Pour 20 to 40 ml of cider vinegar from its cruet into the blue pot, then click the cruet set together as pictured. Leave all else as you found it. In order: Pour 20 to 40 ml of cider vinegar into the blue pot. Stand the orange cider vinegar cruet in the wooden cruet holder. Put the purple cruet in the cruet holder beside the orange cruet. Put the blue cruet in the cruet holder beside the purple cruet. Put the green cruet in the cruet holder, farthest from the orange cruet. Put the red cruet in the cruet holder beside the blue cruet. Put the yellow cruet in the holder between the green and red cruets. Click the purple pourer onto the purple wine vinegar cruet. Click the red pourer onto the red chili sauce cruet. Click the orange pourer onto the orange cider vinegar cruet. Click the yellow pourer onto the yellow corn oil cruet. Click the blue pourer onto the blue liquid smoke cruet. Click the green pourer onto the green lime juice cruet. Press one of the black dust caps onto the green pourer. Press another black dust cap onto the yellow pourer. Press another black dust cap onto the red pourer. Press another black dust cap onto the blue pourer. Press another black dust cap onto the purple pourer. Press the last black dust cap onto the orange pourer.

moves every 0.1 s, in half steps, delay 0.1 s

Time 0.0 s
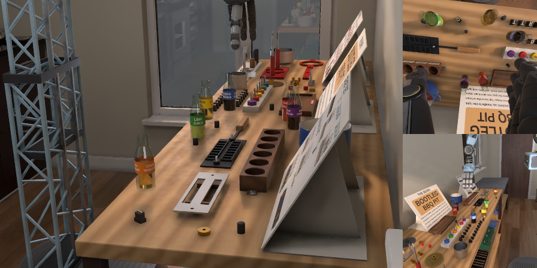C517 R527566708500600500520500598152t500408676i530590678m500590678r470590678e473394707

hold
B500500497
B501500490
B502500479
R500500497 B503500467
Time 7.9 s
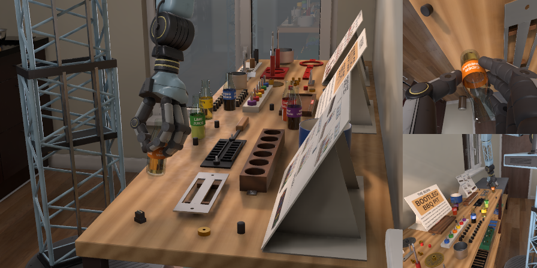C517 R473609587483593467583496445037t500477673i530523677m500537679r470512673e490441665

R610470552503504495500
R610474552505504493500
R610476552506504495500
R613476552505504493500
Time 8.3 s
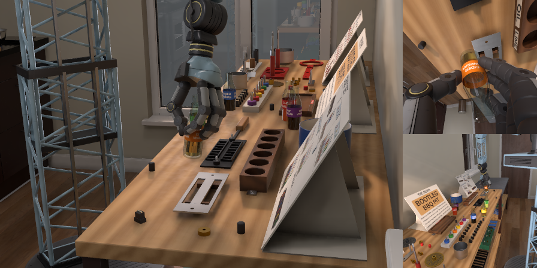C517 R495603597485594470582494443037t500477673i530523677m500537679r470512673e497437677

R613476552505504493500
R610476552505504493500e528496552
R609478550505504493500e526498551
R610478552505506493500
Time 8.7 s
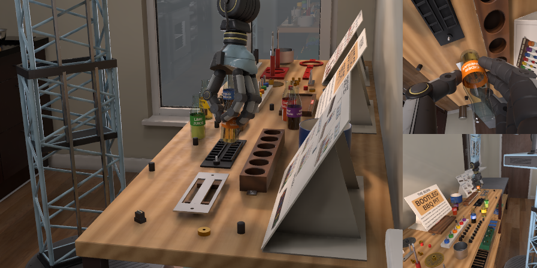C517 R518599608488596473580493440037t500477673i530523677m500537679r470512673e503436688

R611476553505506493500t500532485i500478491m500460486r500498500
R610476552504504492500
R610476552504504492500
R610478552504504492500
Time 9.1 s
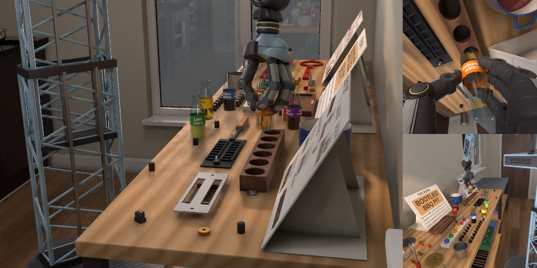C517 R541594619492597476577491437037t500477673i530523677m500537679r470512674e507437696

R610478552505504493500
R611478553505504493500
R610478552503504495500
R607480551502502493500
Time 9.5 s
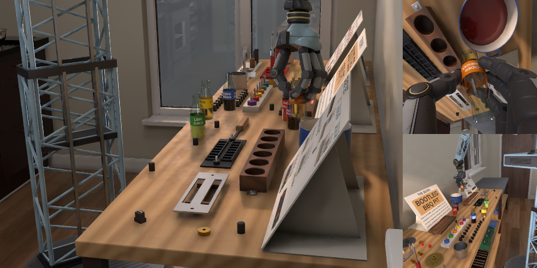C517 R564590630495598480574490434037t500477673i530523677m500537679r470512674e511441704

R601480546501502494500
R582486539502502496500
R556496527
R531500513
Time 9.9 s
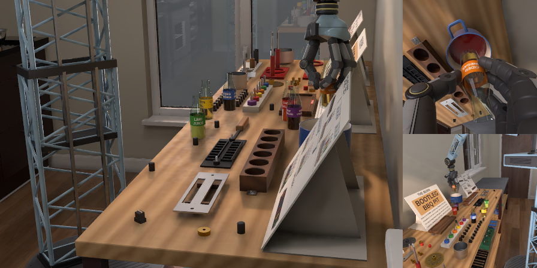C517 R583587639497598481573489433037t500476673i530523677m500537679r470512674e514447708

R511500504t500532485m500460485
R501498502500500497500
hold
hold
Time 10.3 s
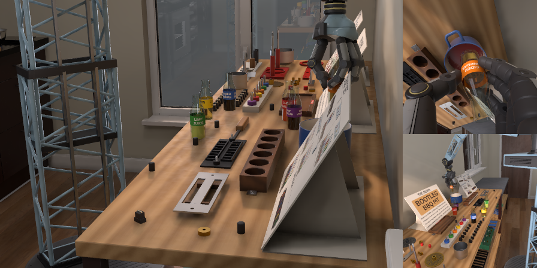C517 R585587640498598481573489433037t500476673i530523677m500537679r470512674e514447708

R501498502505500493500
R502500506510500487500
R502500509517500480500e474468449
R505502512524500472500e462464425
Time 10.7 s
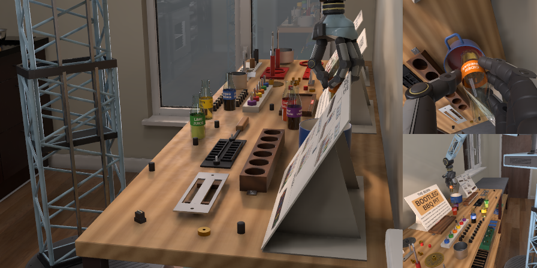C517 R586588641503599486572488432037t500476673i530523677m500537679r470512674e512444703

R507502512532500466500e451468403
R507506515535500461500e441478385
R507508512536500459500t500531486i500478490m500459484e435494377
R506512511538500461500e432514374
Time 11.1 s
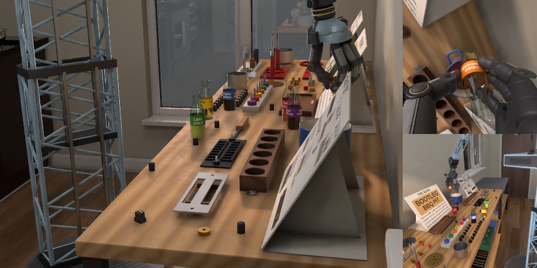C517 R588589645526596506569486429037t500476673i530523677m500537679r470512674e501439683

R505516509538500461500e429532374
R505518509538502461500e428550375
R504520507539502460500e435570387
R502524506542500460500
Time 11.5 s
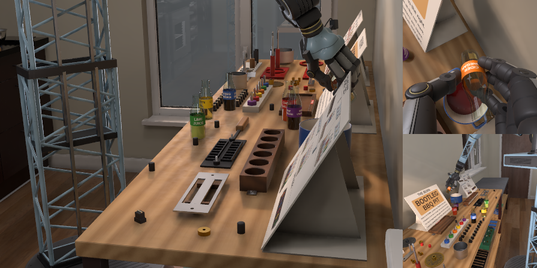C517 R590592648549582528565487425037t500476674i530522677m500536679r470511674e489448661

R504526502541500461500r500499500
R502526499537500464500
R499524498533500465500
R497522500530500470500
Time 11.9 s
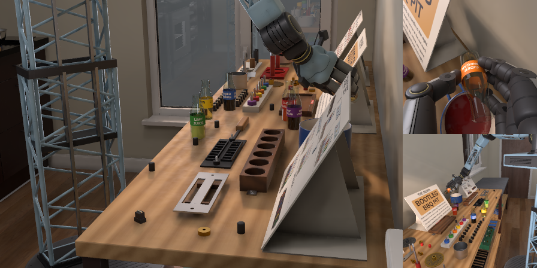C517 R591597648567558547562491422037t500476674i530522677m500536679r470511674e477469643

R497520500525500474500
R498516501522500479500t500537481i500481493m500467490r500493496
R498514501516500484500
R498508501511500488500
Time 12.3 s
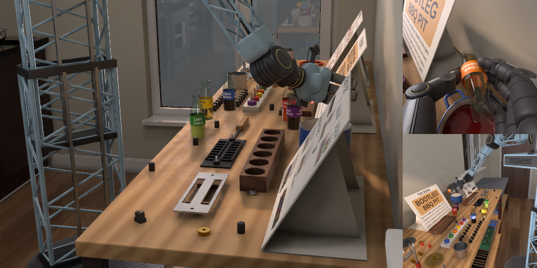C517 R591600649575538555561494421037t500477674i530523677m500537679r470510673e471486638

R499506498506502492500
hold
R499500498502500499500
hold
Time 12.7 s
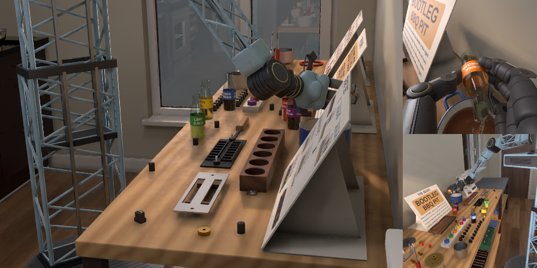C517 R591601648576532556560494420037t500478674i530523677m500538679r470510672e470490638

hold
hold
R498498501
hold
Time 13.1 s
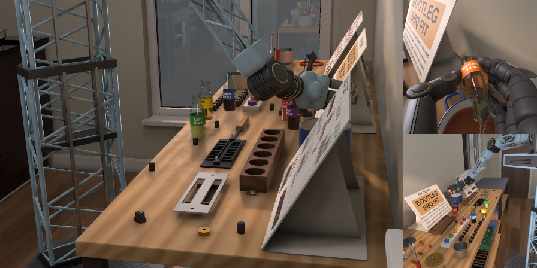C517 R591601648576532556561495421037t500478674i530523677m500538679r470510672e470490638

hold
hold
hold
hold
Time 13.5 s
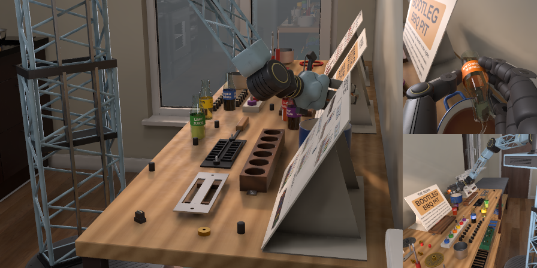C517 R591601649576532556561495421037t500478674i530523677m500538679r470510672e470490638

hold
hold
hold
hold
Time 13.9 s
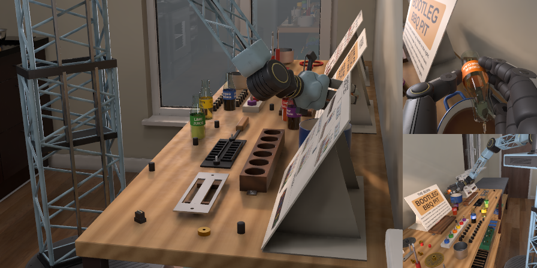C517 R591601649576532556561495421037t500478674i530523677m500538679r470510672e470490638

hold
hold
R500496500498500501500
R500494500494500505500
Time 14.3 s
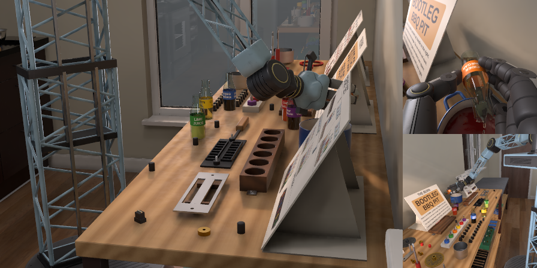C517 R591601649576532556561495421037t500478674i530523677m500538679r470510672e470489638

R501488502489500512500
R501482502481500518500
R501474502474500525500e536398528
R500470503469500531500e550378547
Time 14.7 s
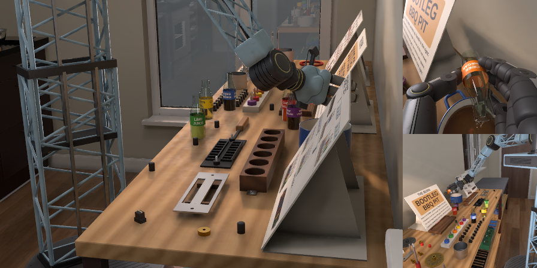C517 R591599648573544552561493421037t500478673i530523677m500538680r470509672e474476641

R498468501464500535500m500464489e560372567
R499468498461500538500
R496468495459500539500
R495470494458500540500e569402609
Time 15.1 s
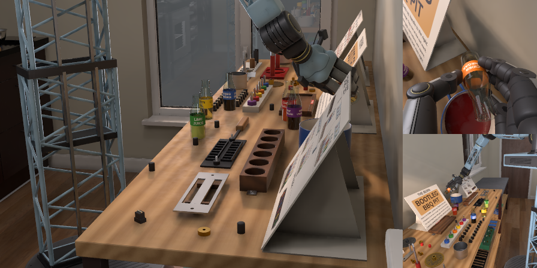C517 R591594648559571538563488423037t500478673i530523677m500538680r470509672e486452656

R492472494456500541500e566418614
R494476492459500539500e568442620
R492480491463500536500e569462624
R492486491464500535500e565482620
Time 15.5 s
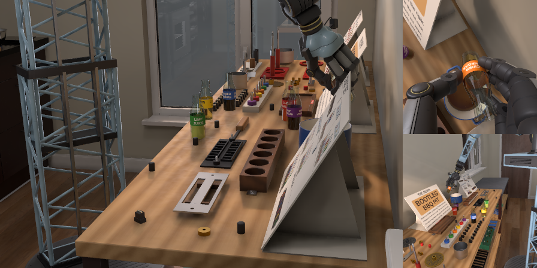C517 R588590646537592515567485427037t500478673i530523677m500538680r470509672e498439678

R490488490466500534500e560496614
R490492490470500530500e554508606
R492492491474500525500m500463489r500496499e548516595
R493496495480500519500e536518574
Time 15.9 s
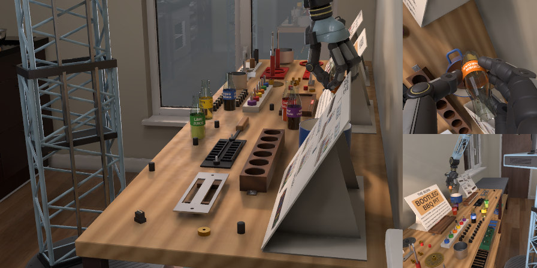C517 R586588643517598495570484431037t500478673i530523677m500538680r470509672e508439698

R496498495485500513500
R496500495491500508500
hold
hold
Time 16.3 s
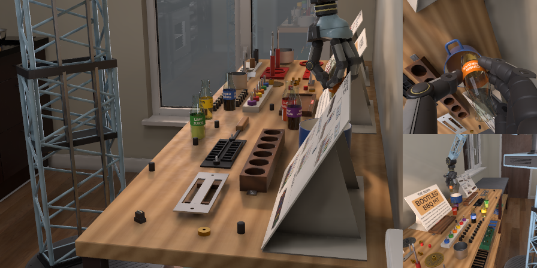C517 R585588642509599486572483432037t500478673i530523677m500539680r470509673e512442705

hold
hold
R487496506
R471496511498500501500
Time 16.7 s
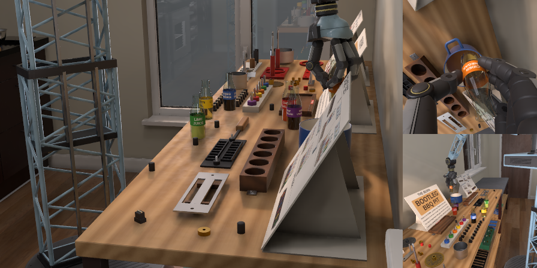C517 R585588642509599486572483432037t500478673i530523677m500539680r470509673e511441705

R447500523495500504500
R426510533494500505500
R407518541491500508500
R397522541490500510500
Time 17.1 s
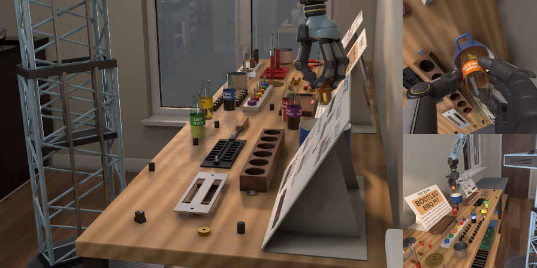C517 R574589647507598483572483433037t500478673i530523677m500539680r470509673e510434712

R395526546489500512500
R399532545489502512500
R412542541490500510500
R429550533492500509500
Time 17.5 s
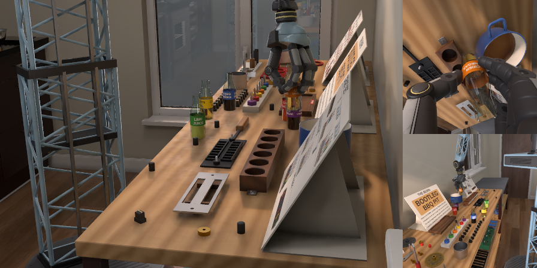C517 R553595656500597475573483434037t500478673i530523677m500539680r470509673e512432723

R456550519
R481544508
R497524503
hold
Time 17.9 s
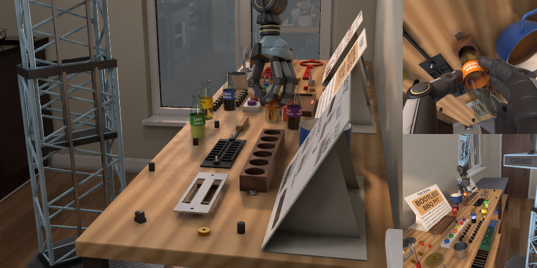C517 R545605659497596472574483435037t500478673i530523677m500539680r470509673e515438725

hold
R500498500
hold
hold
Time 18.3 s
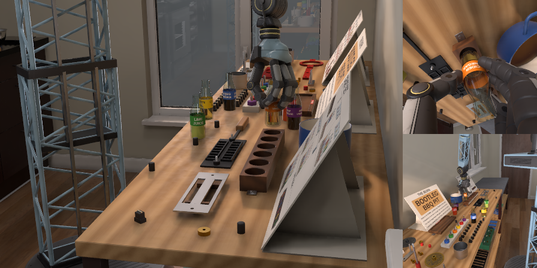C517 R545605659497596472574483435037t500478673i530523677m500539680r470509673e515438725

hold
R502496499
hold
hold
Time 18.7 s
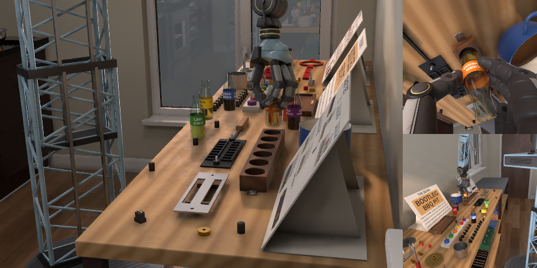C517 R545605659497596473574483435037t500478673i530523677m500539680r470509673e515438725

hold
R497512500497500500500
R494524499
R494534499
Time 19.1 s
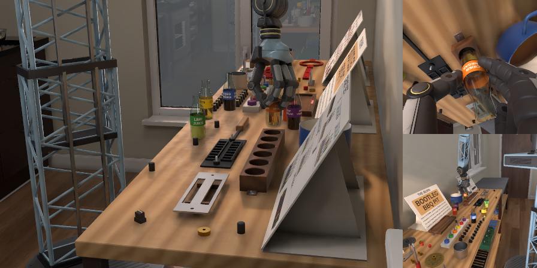C517 R545606659497596472574483435037t500478673i530523677m500539680r470509673e516440726

R496534498
R499536498
R500536500t500527488i500485495m500472493r500497499
R501532502t500509497i500495499m500490499r500499500
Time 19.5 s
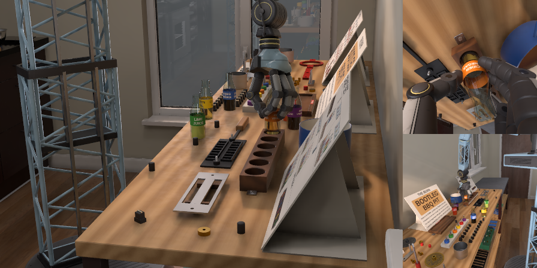C517 R544614659497596471574483435037t500478673i530523677m500539680r470509673e517446725

R498526501t500499500i500501500m500500501r500501500
R497514500m500501500
Rt500499500i500501500r500501500
hold
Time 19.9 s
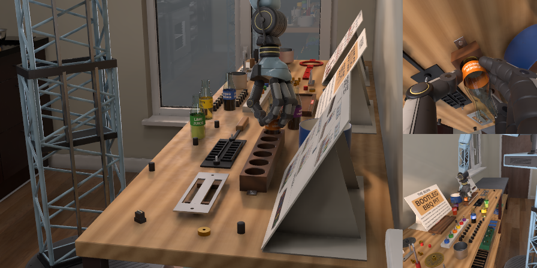C517 R544618659497596471574482435041t500476674i530525677m500541681r470510673e518449724

hold
Rt500499500i500501500m500500499r500502500
R500498500t500493500i500507500m500503499r500509501
Rt500486501i500512500m500506498r500522503
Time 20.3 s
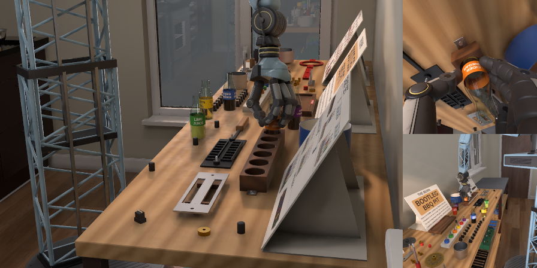C517 R544618659498596471574482435043t500475674i530526677m500542680r470511673e518449724

Rt500484501i500517500m500509498r500533504
Rt500486501m500507499r500531503
Rt500491501i500507500m500503500r500515502
Rt500501501i500498500m500497500r500498501
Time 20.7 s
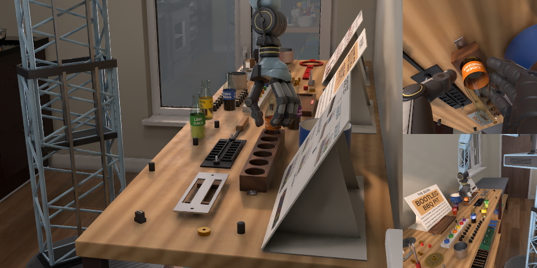C517 R545618659497596471574483435066t500460675i530542678m500550678r470544677e518449724

R499500498t500507501i500492501m500493500r500489501
R500498497t500511501i500489501m500490500r500488501
Rt500512500i500489500m500489500r500489500
R500496497t500512500i500489500m500488500r500489500
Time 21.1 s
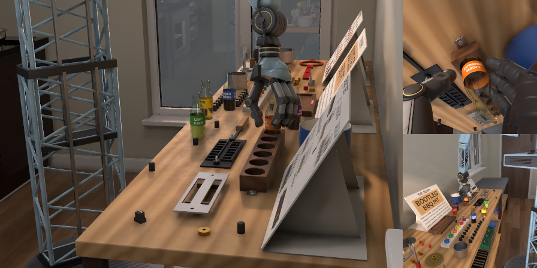C517 R545618658497596471574483435053t500466676i530534678m500542678r470535678e518449724

Rt500506500i500488500m500488500r500489500
Rt500505500i500495500m500502500r500495500
R500500500t500500499i500495500r500494500
Rt500509497i500497499m500494498r500496499
